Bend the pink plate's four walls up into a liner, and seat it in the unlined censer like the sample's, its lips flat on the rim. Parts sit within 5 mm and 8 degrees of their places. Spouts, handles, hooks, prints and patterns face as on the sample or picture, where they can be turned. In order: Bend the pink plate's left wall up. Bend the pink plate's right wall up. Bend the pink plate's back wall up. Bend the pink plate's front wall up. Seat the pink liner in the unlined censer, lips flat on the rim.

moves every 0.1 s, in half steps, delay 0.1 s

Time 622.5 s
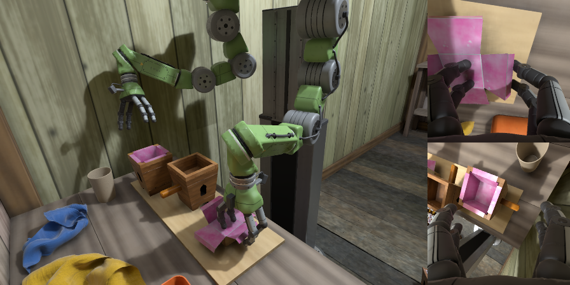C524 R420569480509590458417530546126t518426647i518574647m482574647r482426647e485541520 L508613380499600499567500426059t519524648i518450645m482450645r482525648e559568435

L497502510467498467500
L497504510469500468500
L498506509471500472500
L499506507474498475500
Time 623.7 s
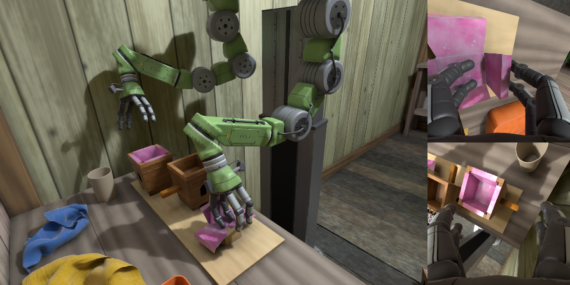C524 R420569480509590458417530546126t518426647i518574647m482574647r482426647e485541520 L505609383529590467561456434049t519519647i518454645m482455645r482516647e553566440

hold
Lt500499499i500500501m500500501r500503500
Li500500501m500500501r500504500
Li500500501m500500501r500503499
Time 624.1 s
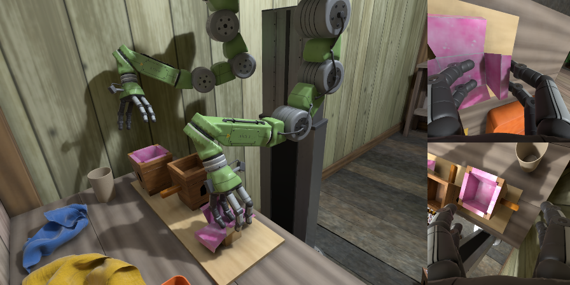C524 R420569480509590458417530546126t518426647i518574647m482574647r482426647e485541520 L505609383529590467561456434048t519518647i518455645m482455645r482515647e553566440

L510514497i500499500m500499500r500503500
Lt499499500r500501500
hold
Lt499498500
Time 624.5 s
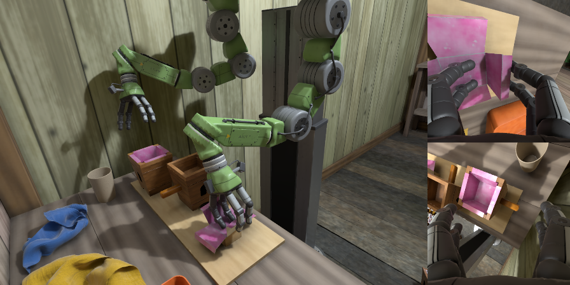C524 R420569480509590458417530546126t518426647i518574647m482574647r482426647e485541520 L505609382529590467561456434047t518519647i518456644m482456645r482518647e553566440

hold
hold
hold
Lt500509500i500500501m500501500r500505500
Lt500512502i500500501m500501500r500508502
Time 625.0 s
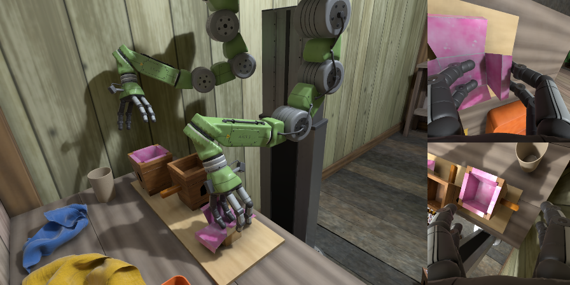C524 R420569480509590458417530546126t518426647i518574647m482574647r482426647e485541520 L505609382529590467561456434047t518518647i518456644m482456645r482518647e553566440

Lt500514502i500499500m500499500
Lt500513501r500507501
Lt500510499r500506500
Lt500509499r500505500
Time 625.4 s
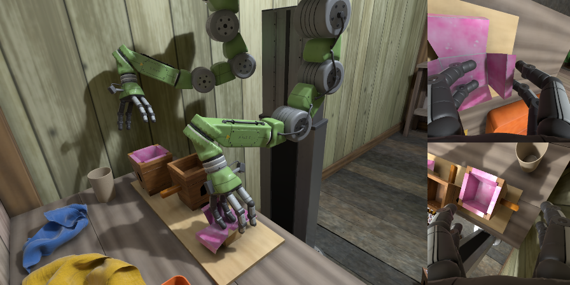C524 R420569480509590458417530546126t518426647i518574647m482574647r482426647e485541520 L506609382530589467561455434062t518536649i518458644m482458644r482527648e553566440

Lt500509499r500506500
hold
hold
hold
